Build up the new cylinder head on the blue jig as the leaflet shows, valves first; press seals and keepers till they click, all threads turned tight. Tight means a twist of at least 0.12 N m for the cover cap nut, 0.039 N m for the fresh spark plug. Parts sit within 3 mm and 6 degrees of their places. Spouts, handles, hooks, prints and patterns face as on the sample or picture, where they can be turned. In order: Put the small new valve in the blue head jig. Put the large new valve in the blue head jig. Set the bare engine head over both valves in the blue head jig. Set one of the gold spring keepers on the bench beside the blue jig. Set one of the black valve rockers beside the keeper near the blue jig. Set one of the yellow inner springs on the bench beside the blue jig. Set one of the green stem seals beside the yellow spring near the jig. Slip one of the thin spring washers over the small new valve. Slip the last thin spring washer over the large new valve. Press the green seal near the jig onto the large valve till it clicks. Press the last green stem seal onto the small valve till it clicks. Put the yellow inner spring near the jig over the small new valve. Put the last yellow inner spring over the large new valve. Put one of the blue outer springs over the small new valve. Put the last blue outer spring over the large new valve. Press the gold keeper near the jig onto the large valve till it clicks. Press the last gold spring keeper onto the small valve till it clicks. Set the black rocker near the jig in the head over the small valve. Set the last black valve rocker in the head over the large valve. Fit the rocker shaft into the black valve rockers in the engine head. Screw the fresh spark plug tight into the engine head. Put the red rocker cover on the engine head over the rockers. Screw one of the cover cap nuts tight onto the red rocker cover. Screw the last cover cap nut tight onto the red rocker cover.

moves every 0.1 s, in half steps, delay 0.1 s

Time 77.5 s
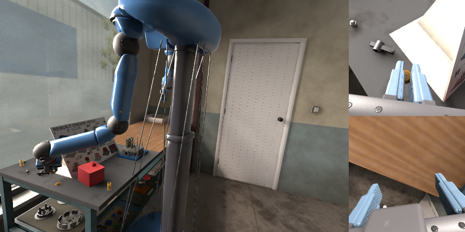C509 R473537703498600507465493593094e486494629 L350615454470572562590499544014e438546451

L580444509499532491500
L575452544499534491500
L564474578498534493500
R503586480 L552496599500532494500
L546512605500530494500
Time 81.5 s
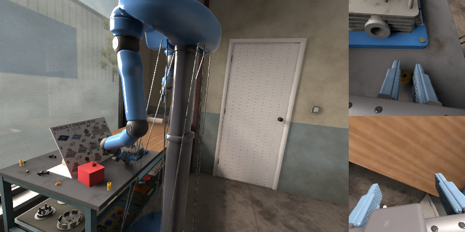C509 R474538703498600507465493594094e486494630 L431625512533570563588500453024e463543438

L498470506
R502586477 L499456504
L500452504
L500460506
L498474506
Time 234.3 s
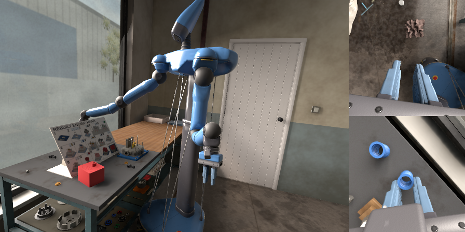C509 R312621571480597483437501577024e397532580 L547597418502598482416511553024e542568503

R502450500e508470499 L500452502e500458498
R500456500e502460500 L500460500e500460500
R500460500e500460500 L500462500e500460500
R498462500e500460500 L500462500e500460500
R500464500e500460500 L500462500e500460500
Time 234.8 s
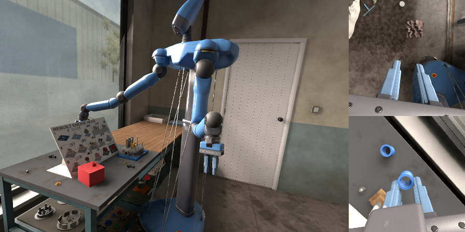C509 R313608571480597483437501577024e399523580 L548585418502598482416511553024e542557503

R500462500e500460500 L500462500e500460500
R500464500e498458500 L502464500e500460502
R500472500e490450499 L502474500e500460504
Re492462499 Le501478506
hold
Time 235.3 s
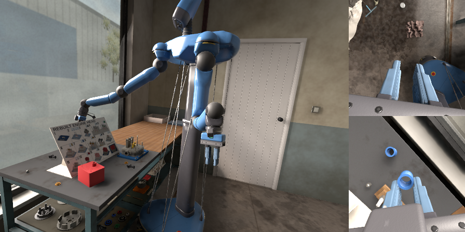C509 R313599571480597483437501577024e398511580 L548575418502598482416511553024e542546503

hold
hold
hold
R512490505 L500498500
R527484508
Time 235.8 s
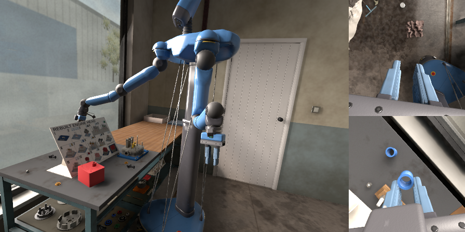C509 R312599571480597483437501577024e397509580 L548575418502598482416511553024e542545503

R547486514
R564488518
R582494523502500500500
R597494525
R605496527502500498500
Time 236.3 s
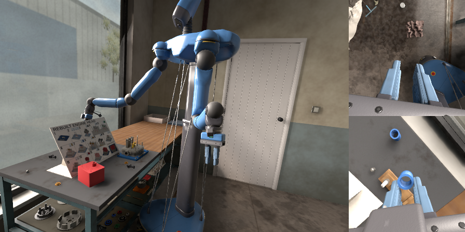C509 R326595575480597484437500577024e417529582 L548575418502598482416511553024e542545503

R605496527504500498500
R604494523506502497500
R606492519506502497500
R607490508508502495500
R606488501512502495500
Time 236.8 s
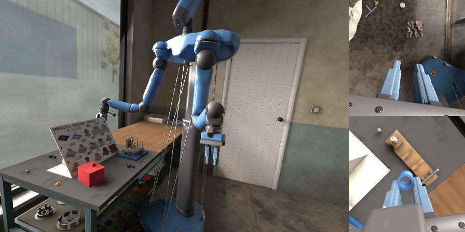C509 R355594581481597487438498578024e445542582 L548575418502598482416511553024e542545503

R605486487514502495500
R602484477514502495500
R597486463514502495500
R592488452516504495500
R585488442514504495500
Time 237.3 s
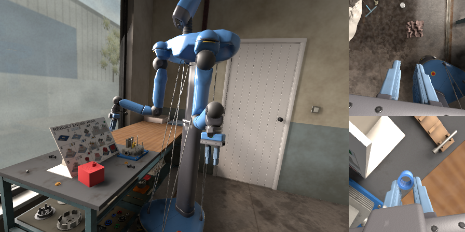C509 R383590576484599500439491579024e470545580 L548575418502598482416511553024e542545503

R580490435512502497500
R578494431508502497500
R578496433504502500500
R585498444494500503500
R595500457484498505500
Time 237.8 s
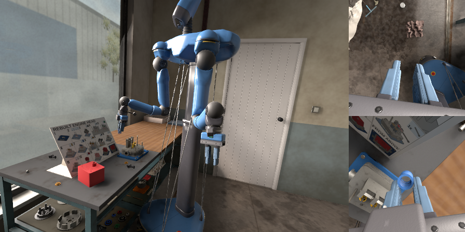C509 R405587559486598511441483579024e484544587 L548575418502598482416511553024e542545503

R596500477476496506500
R590500496472494506500
R577506505474496504500
R561514507478498504500
R537518505486498503500
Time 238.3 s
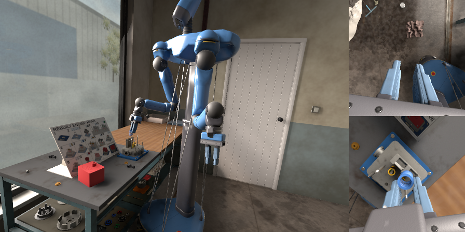C509 R429587554481598491439495579024e506534605 L548575418502598482416511553024e542545503

R518520502494498503500
R506514499
hold
hold
hold
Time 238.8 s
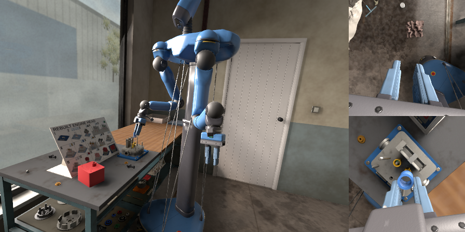C509 R434591555479597485439499579024e512529610 L548575418502598482416511553024e542545503

R502506502496500502500
R504516504492500505500
R505524506491500509500
R502530504491500511500
R500532502493500509500
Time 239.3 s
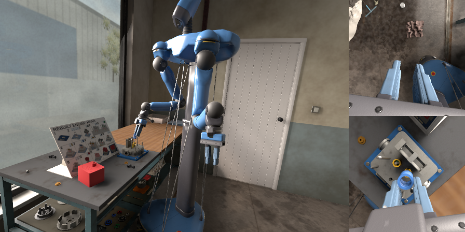C509 R435594555476595480438501579024e516527609 L548575418502598482416511553024e542545503

R500528500
R500520500
R500514500
R498506498
R498502498
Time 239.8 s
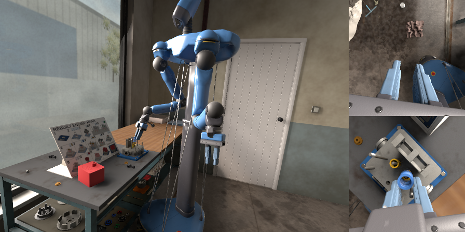C509 R435601556472593477438501579024e518526609 L548575418502598482416511553024e542545503

R498500498
R498500498
R498502498504500496500
R500502500505500491500
R500502500507500491500
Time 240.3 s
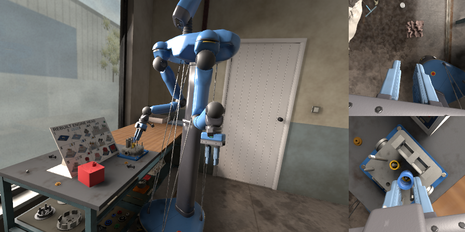C509 R434602555473594478439501579024e516527609 L548575418502598482416511553024e542545503

R498500500507500491500
R500502500505500493500
R500500500504500496500
R500500500
R500500500500500498500
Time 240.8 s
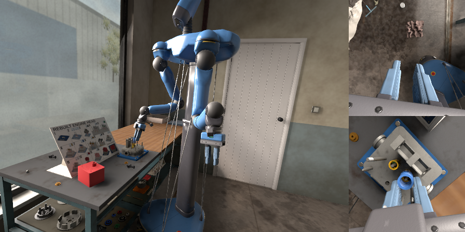C509 R434602555480596483438501579024e512530607 L548575418502598482416511553024e542545503

hold
hold
R500510500
R500522500
R500526500
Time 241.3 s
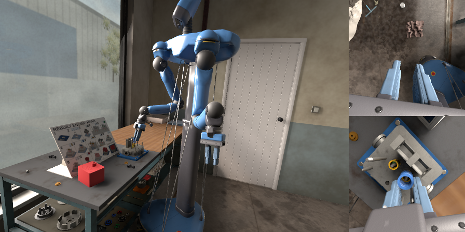C509 R434603555481597483438501579024e512530607 L548575418502598482416511553024e542545503

R500526500
R500522500
R500514500
R500506500
hold
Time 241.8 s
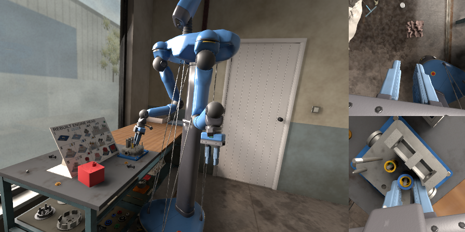C509 R434609555480597483439501579024e511531606 L548575418502598482416511553024e542545503

hold
R500500500500500500510
R500500500500500500503
hold
hold
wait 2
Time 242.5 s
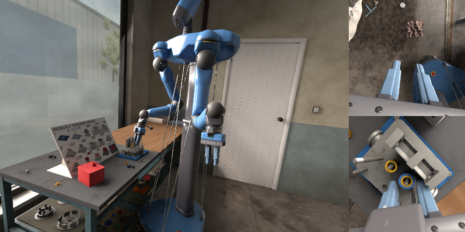C509 R435610555480597483438501579033e511531606 L548575418502598482416511553024e542545503

hold
hold
hold
hold
hold
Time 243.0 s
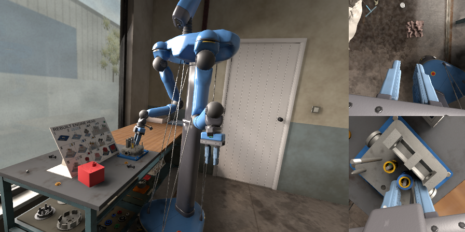C509 R434610555480597483439501579027e511531606 L548575418502598482416511553024e542545503

R500484500
R500464502
R500442502
R498426500502500500512
R482422500506504499500
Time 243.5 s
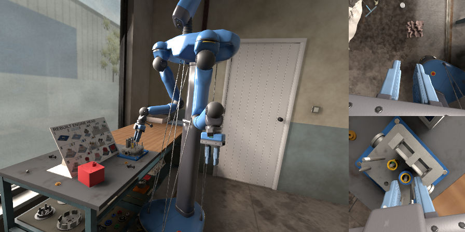C509 R434602555480597483438501579027e512530607 L548575418502598482416511553024e542545503

R462430499512508499500
R432460502522514500500
R410492506528518499500
R399508515530522499500
R398512525528522500500
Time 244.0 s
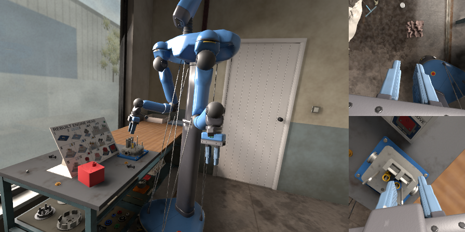C509 R421589556480598500446489584039e499538599 L548575418502598482416511553024e542545503

R406514545522522500500
R417514564514522499500
R433512580506520499500
R446514591500518502500
R455516598496516502500
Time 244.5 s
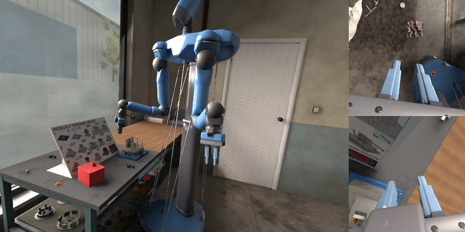C509 R397592569484597520464475590039e481544584 L548575418502598482416511553024e542545503

R459516600494516503500
R463516600494516505500
R463518600493516507500
R465518602493516507500
R467516601493514507500
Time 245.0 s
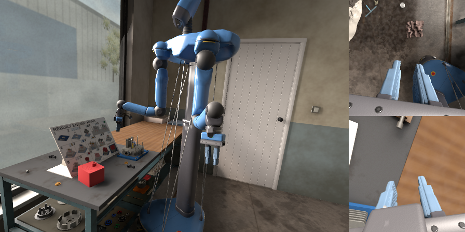C509 R385597596484597517479480596039e474545580 L548575418502598482416511553024e542545503

R467516601493514507500
R465516602495516507500
R465516600495516507500
R465516600493516507500
R465514602493516507500
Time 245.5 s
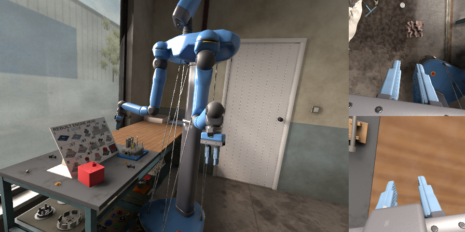C509 R376601624481597512494486599039e460545584 L548575418502598482416511553024e542545503

R465512602493516507500
R465510600492516505500
R465510598492516505500
R466510595494514505500
R468510587494512505500
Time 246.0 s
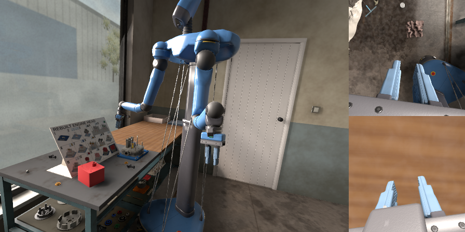C509 R366605651477597507510495599039e443539600 L548575418502598482416511553024e542545503

R472510573494512505500
R481510558496510504500
R487512537498506502500
R492512521
R497508508500502500500
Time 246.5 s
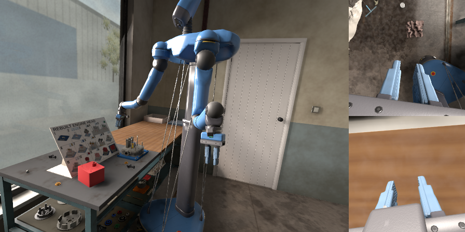C509 R359608670475597505519500598039e431529615 L548575418502598482416511553024e542545503

hold
hold
hold
B502500504
B506502516
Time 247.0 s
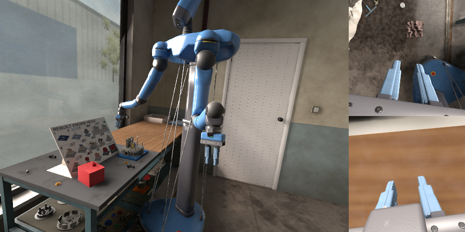C509 R359609671475597505520500598039e429527617 L548575418502598482416511553024e542545503

B513504533
B519506549
B523507560
B525508565
B525508564
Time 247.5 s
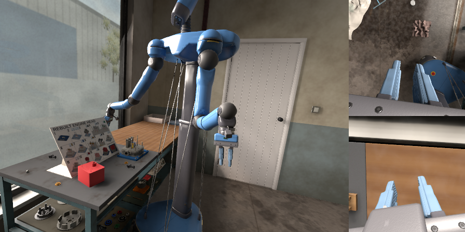C509 R337609634474597501504500600039e418527596 L565575416505598483408511538024e545545500

B523507558
B518506548
B512504534
B505502517
B504498511
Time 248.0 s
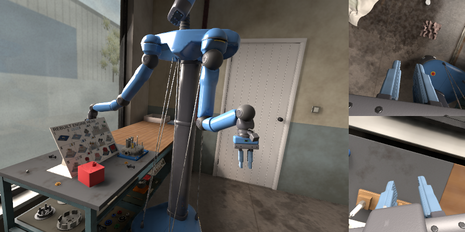C509 R321609590475597497486499599039e406527564 L584576416508598484403511521024e550545495

B509493522
B516488539
B521486548
B520487545
B515491532
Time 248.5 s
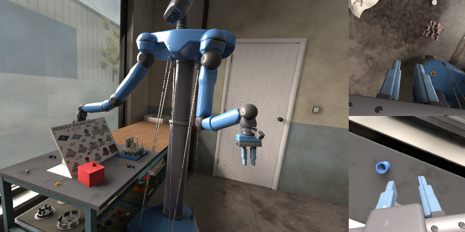C509 R308609563475597493474500597039e397527549 L591575423510598485401511509024e548545496

B506497513
hold
hold
hold
hold
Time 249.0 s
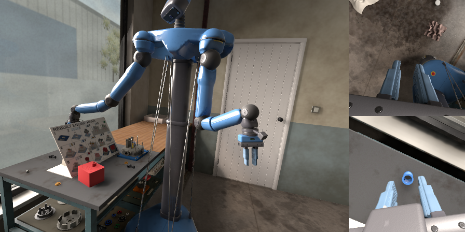C509 R305609554475597492470500595039e393527540 L593575424510598485401511505024e546545496

hold
hold
hold
hold
hold
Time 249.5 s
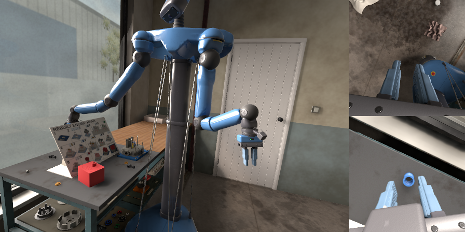C509 R304610553476597493470500595039e393527540 L592575423510598486401511505024e546545496

R505506504
R507518503
R507528503500502500500
R509530504
R507522505499502502500
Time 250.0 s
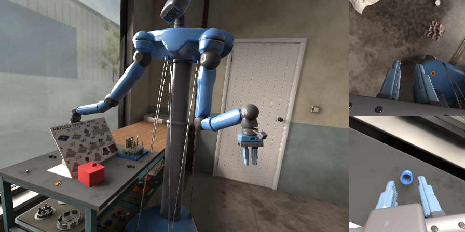C509 R306614554475597492471500596039e393527541 L592575424510598486401511505024e547545496

R507514505
hold
hold
hold
hold
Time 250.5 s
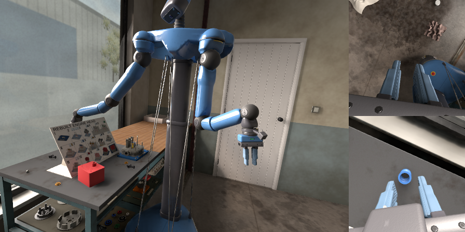C509 R307616555475596492472500596039e393527541 L593575424510598485401511505024e546545496

hold
R500500500
R501506498
R501518498
R502526496
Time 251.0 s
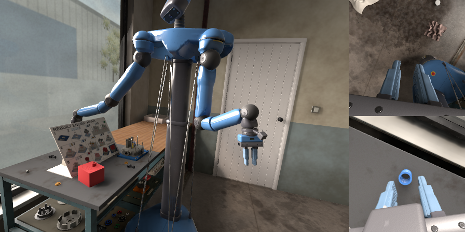C509 R307618554475596492472500596039e392527541 L592575424510598486401511505024e546545496

R499526497
R501524498
R500518500
R503510499
hold
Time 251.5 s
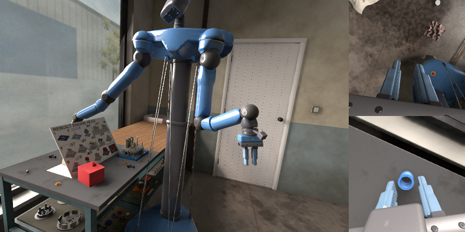C509 R307624554475596492472500596039e386521542 L592575424510598486401511505024e546545496

R502500501
hold
R500500500500500500461
hold
hold
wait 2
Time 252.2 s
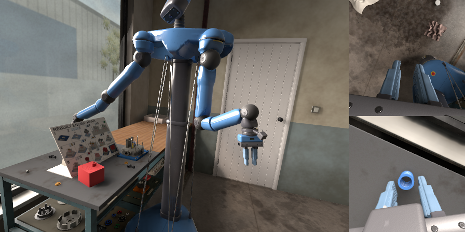C509 R308624554475596492472500596039e386521542 L592575424510598486401511505024e546545496

hold
hold
hold
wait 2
R496486500
R493472501
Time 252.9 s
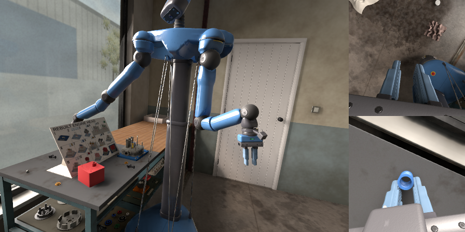C509 R308624554475596492472500596023e386521542 L592575424510598486401511505024e546545496

R492456503
R490444502
R488444501
R490452502
R493464501
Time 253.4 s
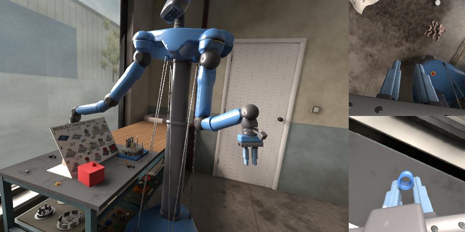C509 R305611554475596492472500596023e392527541 L592575424510598486401511505024e546545496

R496476500
hold
hold
R500500500
hold
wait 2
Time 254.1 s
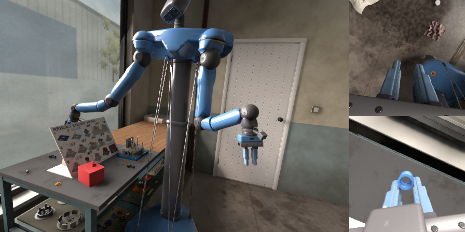C509 R304607554475596492471500596023e393527540 L592575424510598486401511505024e546545496

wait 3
B500501495
B497505481
B494511463
B492515453
B492514454
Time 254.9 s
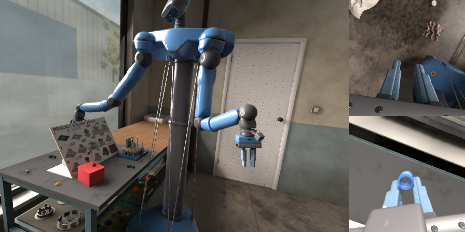C509 R309607570475597495479500598023e396527547 L587575418509598485402511513024e547545494

B494510466
B497504484
B497500489
R491506496 B493498478
B487497459
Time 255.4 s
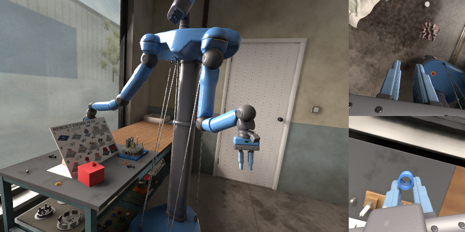C509 R320606590474596497489500599023e404527560 L581576411507598484403511523024e548545491

B483497446
B479498438
B477498434
B478498436
B482498443
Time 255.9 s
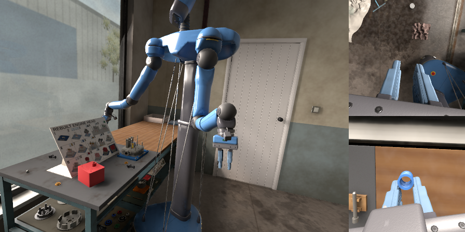C509 R341607642474596502511501599023e416527590 L557575410504598482411511543024e543545493

B486499455
B491499470
B496499487
hold
hold
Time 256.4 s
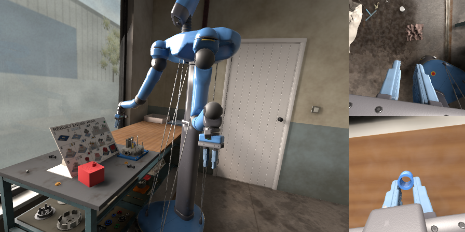C509 R358607666474596506523500597023e428527610 L544575410502598482416511554024e540545495

hold
hold
hold
hold
R505492489500502500500
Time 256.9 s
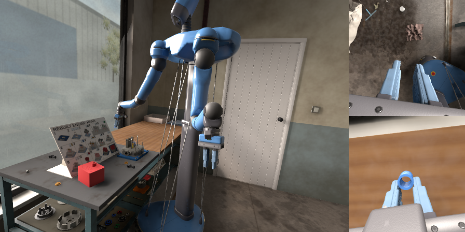C509 R357607666474596506522500597023e428527609 L544575410502598482416511554024e539545495

R512484475502506500500
R519484452502512498500
R527486431502516498500
R536490416504520498500
R541492406504522498500
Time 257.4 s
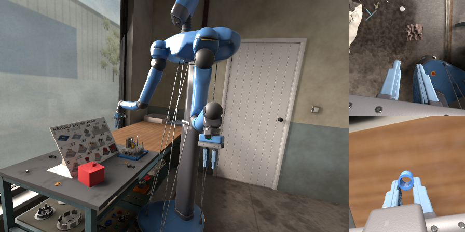C509 R362603654476597510532498595023e436535599 L544575410502598482416511554024e540545495

R540492402504522498500
R540492402504522498500
R540490402502524498500
R541490404502524498500
R541488404504522498500
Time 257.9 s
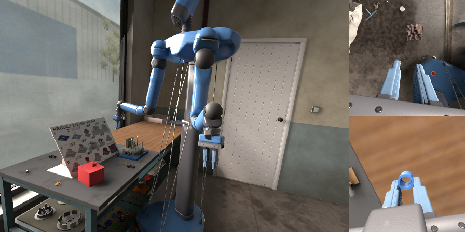C509 R373601627481596519552494585023e453544580 L544575410502598482416511554024e540545495

R541488404504522498500
R541486404502522498500
R541486404502522500500
R540488402502522498500
R540488402502522498500
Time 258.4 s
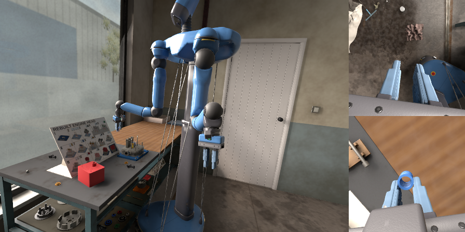C509 R385597601487596526569490572023e470545572 L544575410502598482416511554024e540545495

R540488402502522498500
R543490403500522498500
R545490405498522500500
R551490407498522502500
R559490410496522504500
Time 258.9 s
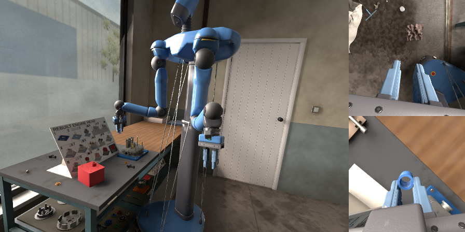C509 R397593574493595529582489556023e478545574 L544575410502598482416511554024e540545495

R566488415494522505500
R575486422492520505500
R577484428493520507500
R578486436495520507500
R575488444494518505500
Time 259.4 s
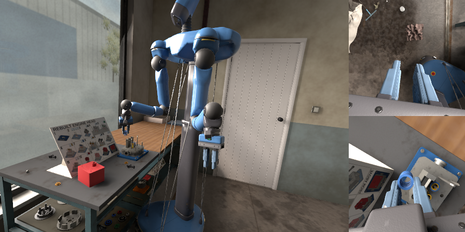C509 R416589553492596527592496538023e484543583 L544575410502598482416511554024e540545495

R564496453494514503500
R551504465496510500500
R532512477498506500500
R517516486498504500500
R507512493
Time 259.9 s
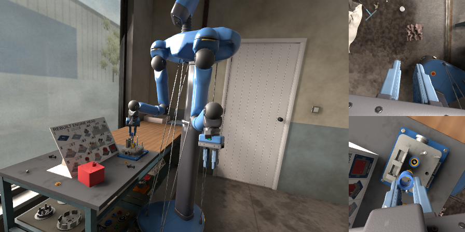C509 R430590544492596525596500529023e483542592 L544575410502598482416511554024e540545495

hold
hold
hold
R500506498504500502500
R501516494508500503500
R501526494512500503500
